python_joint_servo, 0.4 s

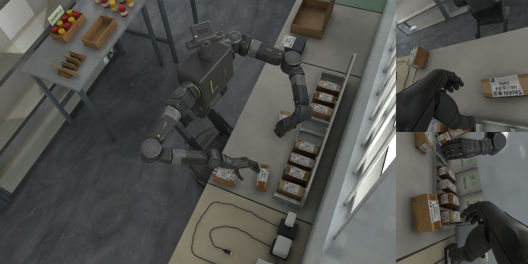R joints 116 81 -135 121 -121 15 167, 451 -298 193, 56 -9 -82, 43 88 20, 69, tips 15 5 124, 21 89 125, 4 89 125, -12 90 121, -27 91 109. L joints 80 17 -86 68 -75 91 95, 462 59 145, 10 23 -97, 73 64 22, 69, tips 15 -5 124, 21 -89 125, 4 -89 125, -13 -89 122, -27 -89 109. Torso joints 368. Base. Camera 862 -909 1888, -39 34 -86, 79 60 -12
right.servo_j([2.019, 1.418, -2.362, 2.118, -2.119, 0.260, 2.922])
right.gripper.move(0.069)
right.move_thumb(0.015, 0.005, 0.124)
right.move_index(0.021, 0.089, 0.125)
right.move_middle(0.004, 0.089, 0.125)
right.move_ring(-0.012, 0.090, 0.121)
right.move_little(-0.027, 0.091, 0.109)
left.servo_j([1.399, 0.290, -1.509, 1.192, -1.305, 1.588, 1.658])
left.gripper.move(0.069)
left.move_thumb(0.015, -0.005, 0.124)
left.move_index(0.021, -0.089, 0.125)
left.move_middle(0.004, -0.089, 0.125)
left.move_ring(-0.013, -0.089, 0.122)
left.move_little(-0.027, -0.089, 0.109)
torso.move(0.368)
base.move(0.000, 0.000, 0.000)

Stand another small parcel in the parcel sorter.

right.move_thumb(0.015, 0.004, 0.124)
right.move_middle(0.004, 0.088, 0.125)
right.move_little(-0.028, 0.091, 0.109)
left.servo_j([1.379, 0.313, -1.540, 1.164, -1.220, 1.813, 1.458])
left.move_ring(-0.013, -0.090, 0.122)
left.move_little(-0.028, -0.091, 0.108)
